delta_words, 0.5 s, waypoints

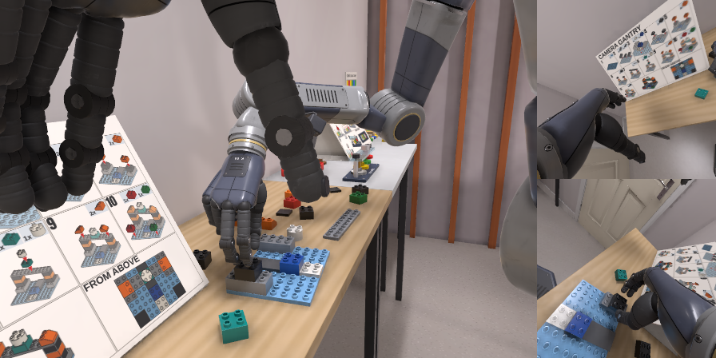R -42 228 466, 0 100 0, -31 0 -95, 33, tips 15 22 124, 23 71 125, 6 70 125, -10 43 56, -22 41 51. L -44 36 153, 0 100 0, 98 0 -20, 96, tips 15 12 123, 21 -106 124, 4 -106 125, -13 -107 122, -28 -104 102. Base. Camera 296, -1 26 97, 100 5 0

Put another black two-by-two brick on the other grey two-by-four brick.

R right 38 up 24 away 95 ccw 6 open 22t500489500i500511500m500512500r500497508l500499507 L right 0 B500500500
